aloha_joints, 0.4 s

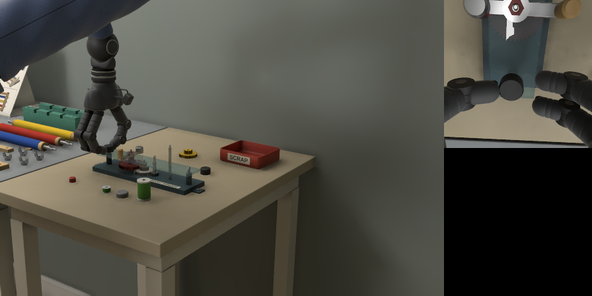R joints 118 19 -113 113 -68 20 -7, 665 12 51, -1 0 -100, -99 -16 1, 34, tips 0 -30 159, 15 26 160, -15 27 160. Torso joints 548. Base. Camera -244 -1187 506, 72 64 -29, 67 -74 2
[2.061, 0.330, -1.969, 1.966, -1.184, 0.341, -0.118, 0.22, 0.000, -0.030, 0.159, 0.015, 0.026, 0.160, -0.015, 0.027, 0.160, 0.548, 0.000, 0.000, 0.000]

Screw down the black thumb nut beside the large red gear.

[2.068, 0.325, -1.984, 1.952, -1.171, 0.342, -0.238, 0.14, 0.000, -0.021, 0.155, 0.015, 0.020, 0.158, -0.015, 0.020, 0.158, 0.548, 0.000, 0.000, 0.000]
